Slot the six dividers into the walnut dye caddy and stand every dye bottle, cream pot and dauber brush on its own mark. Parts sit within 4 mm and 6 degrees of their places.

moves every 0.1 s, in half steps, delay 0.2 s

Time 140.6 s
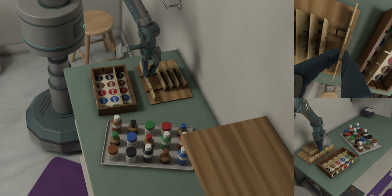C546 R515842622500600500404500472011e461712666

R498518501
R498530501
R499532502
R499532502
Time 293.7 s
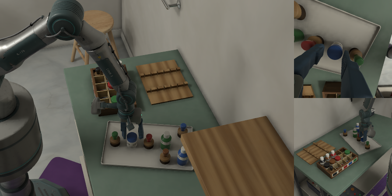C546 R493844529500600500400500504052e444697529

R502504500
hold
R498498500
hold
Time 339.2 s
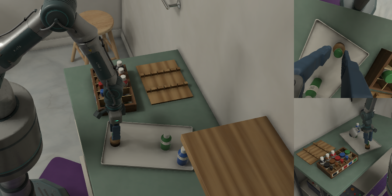C546 R480842533500600500478500598034e438691532

R498504498
hold
R498498500
hold
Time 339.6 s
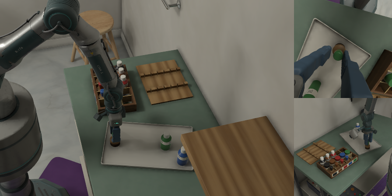C546 R480844532500600500478500598034e440693532

hold
hold
hold
R496498501
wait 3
R498496502500500498486
hold
hold
R498498500
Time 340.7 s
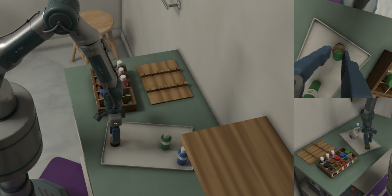C546 R480844533500600500478500598034e440693532

hold
hold
R496498501500500500494
hold
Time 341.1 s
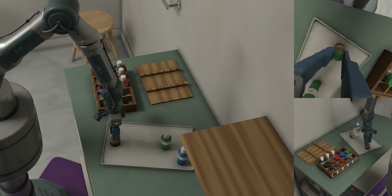C546 R480844533500600500478500598024e440693532

hold
R498498500
hold
hold
hold
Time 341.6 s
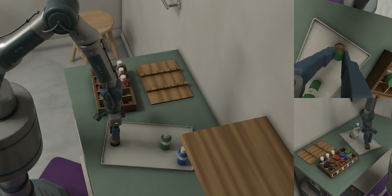C546 R480844533500600500478500598024e440693532

R498482502
R497464505
R491452521
R487452540
R479460567
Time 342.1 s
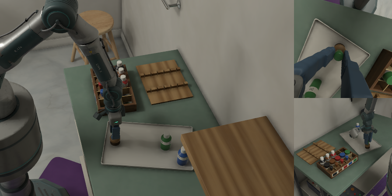C546 R480841533500600500478500598024e438691532

R472466588
R469470600
R468468604
R467472605
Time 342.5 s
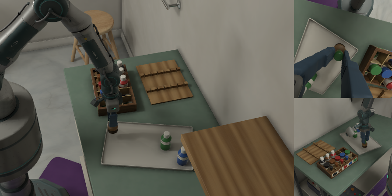C546 R477834545501600500479500598024e432685539

R467478605
R468488601
R472496594
R477508573
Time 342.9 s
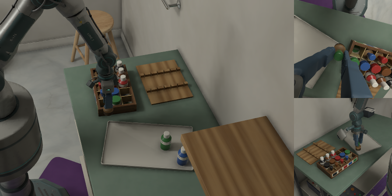C546 R471828565501600499478501598024e425681551

R484516550
R490514524
hold
hold
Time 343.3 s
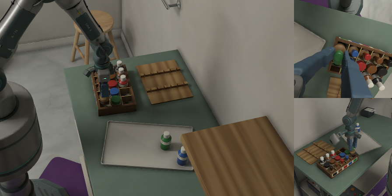C546 R466830581500600500478501598024e423683560

hold
hold
hold
hold
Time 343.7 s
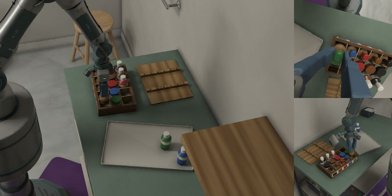C546 R466831582500600500478500598024e423683560

R500498500
hold
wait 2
R498502498502498500500
R499508496504500501500
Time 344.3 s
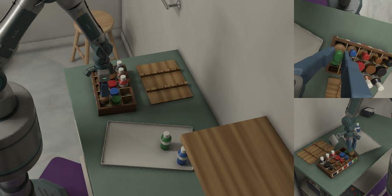C546 R466831582500600500478500598024e424683560

R499514496504500501500
R498518498
R498526502
R498534502
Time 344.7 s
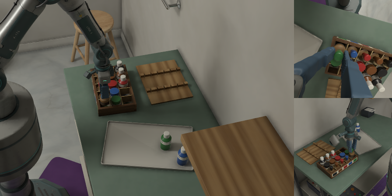C546 R466833581500600502478498598024e425684560

R498538500
R498534500
R496526499
R498516500
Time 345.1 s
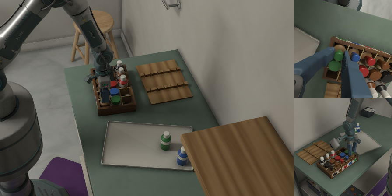C546 R466840581499600502478498598024e429689562

R498508500
R498500500
hold
hold
R498500500500500500510
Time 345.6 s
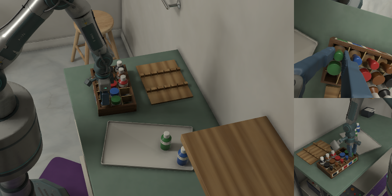C546 R466843581500600502478498598024e432691563

hold
hold
hold
hold
hold
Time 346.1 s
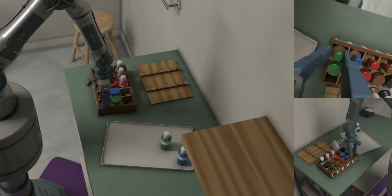C546 R466844581500600502478498598034e432692563

R498492502
R497484503
R498466502
R501450496
R513448486
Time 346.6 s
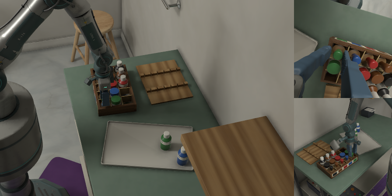C546 R466842582500600502478498598034e431691563

R530456476
R551474460
R569484445
R581492435
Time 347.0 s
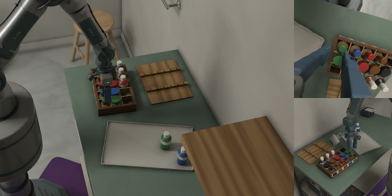C546 R470833579500600502478498598034e427686559

R586492430498500500500
R588492431
R588490431
R588490431
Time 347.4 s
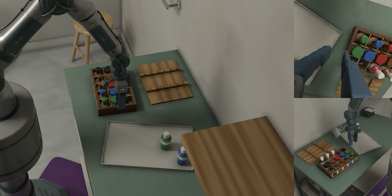C546 R487831566499600502478498597034e433688551

R587490429
R586490431497500497500
R586490431
R587490431496500499500
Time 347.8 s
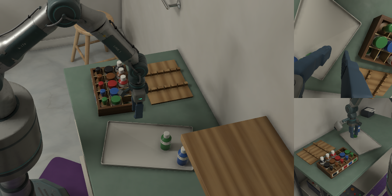C546 R505830552499600502478498597034e440694542

R587490431
R582492434
R574494443
R555504455
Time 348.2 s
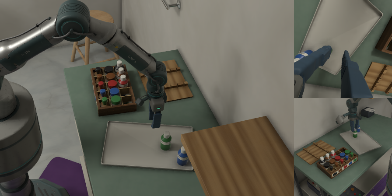C546 R523828538499600501478499597034e448703535

R538514470
R518512486
hold
R498496500
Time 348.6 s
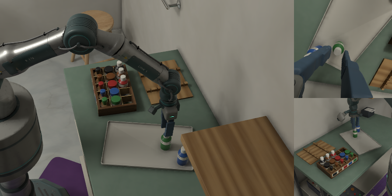C546 R534830530499600500478499597034e454712530

hold
hold
R498504502
R495510503498500498500
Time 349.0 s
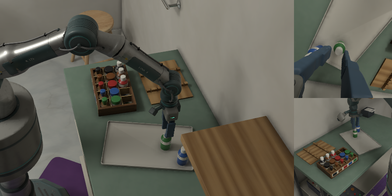C546 R534831529500600500478500597034e454713530

R495520503
R495526503
R498526500
R498518500
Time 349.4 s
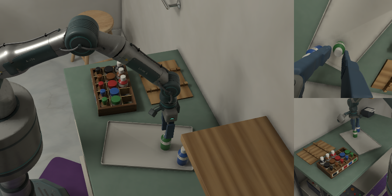C546 R534834530501600500478501597034e455714530

R499508498
R497504497
hold
hold
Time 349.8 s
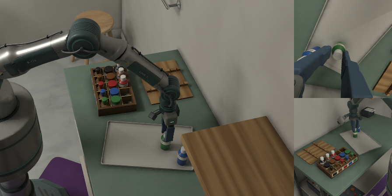C546 R534838530500600500478501597034e456717530

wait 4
R496496501
hold
hold
hold
R498496501500500500486
hold
hold
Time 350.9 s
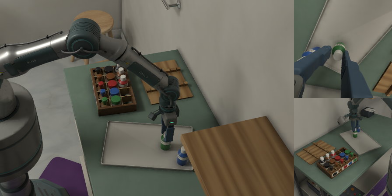C546 R534838529501600500478501597034e456717530

hold
hold
hold
R496480499500500500495
R493464503
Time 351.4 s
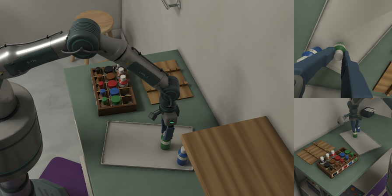C546 R534838530500600500478500597023e456717530

R486452515
R474456533
R458464556
R446472572
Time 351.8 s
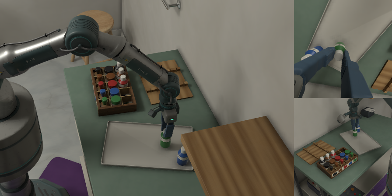C546 R533833530501600500478500597023e454713531

R438478582
R434480587
R432478589
R432478589
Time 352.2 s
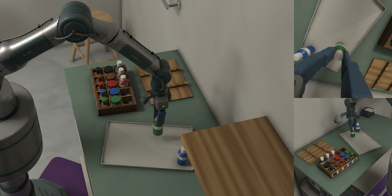C546 R524827543501600499478501597023e448703537

R433478589
R433480589
R434482589
R434484589
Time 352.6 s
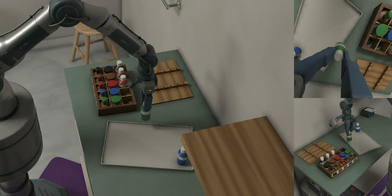C546 R511824561501600499478501597023e441695547

R437490584
R443496575
R454508557
R468514540
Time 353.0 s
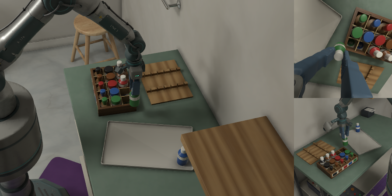C546 R498821578501600499478501598023e433690556

R483512521
hold
hold
hold
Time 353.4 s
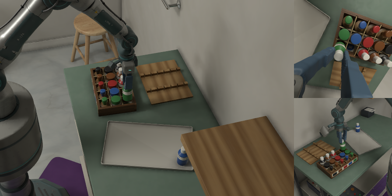C546 R491824587500600499478501597023e431690561

hold
hold
R500498500
hold
hold
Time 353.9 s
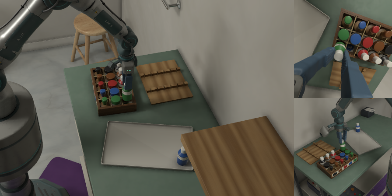C546 R491824587500600500478500598023e431690561

hold
R497502497504500501500
R499508498506500501500
R498514498
R498518500502500500500
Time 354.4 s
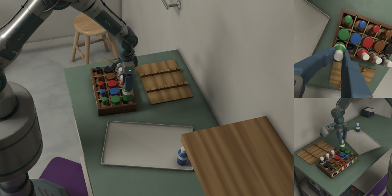C546 R491824587500600500478500597023e432690560

R496526501
R496534499
R498536500
R498534500
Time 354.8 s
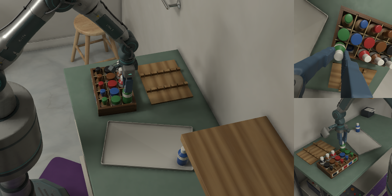C546 R491829587499600503478497597023e434692560

R498524502
R496516499
R498506500
hold
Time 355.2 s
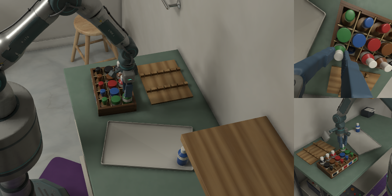C546 R491836587499600502478497597023e437697562

hold
R498500500500500500511
hold
hold
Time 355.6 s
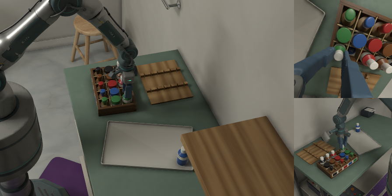C546 R491837587499600503478497597023e438697562

hold
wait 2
R498492502
R497484504
R498466502
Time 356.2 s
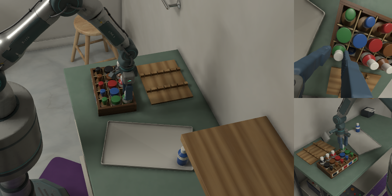C546 R491837587499600503478497598034e438697562

R501450496
R510450484500498500500
R521462468500496500500
R538480447500494500500
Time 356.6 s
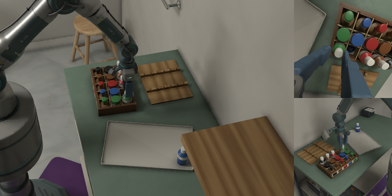C546 R491832587499600503478497597034e435694561

R552490430500494500500
R561498416500494500500
R565498411498492500500
R566498409499492498500
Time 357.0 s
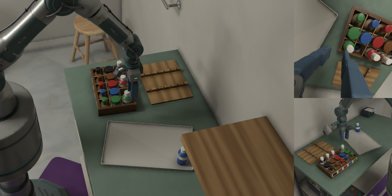C546 R499827578499600503474497597034e437693555

R566498410499490498500
R566500409498492499500
R566500409496492499500
R565500410496492499500
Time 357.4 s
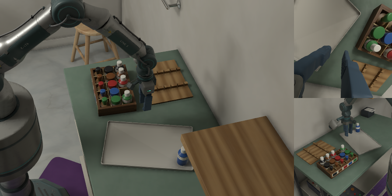C546 R512827560499600503469497595034e443698545

R565498410497490497500
R565498411499490497500
R565498410498492499500
R565498410498492499500
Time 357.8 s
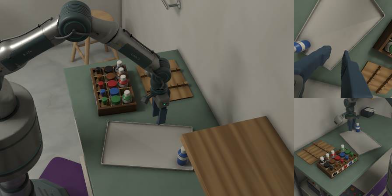C546 R526827542499600501463499593034e450706536

R566498411496492498500
R562498416497492497500
R555502424498494499500
R541510442498494499500
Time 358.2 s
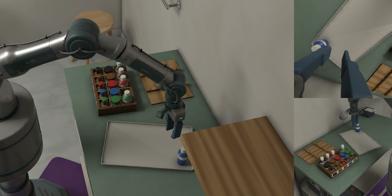C546 R540828524499600501457499590034e456717527

R527518460
R512512481499498497500
R502502492
hold
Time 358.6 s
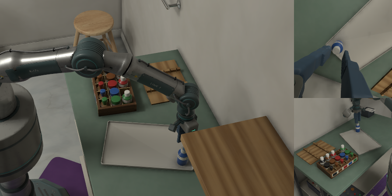C546 R549830511499600500453500589034e461730521

hold
hold
hold
hold
R496496503
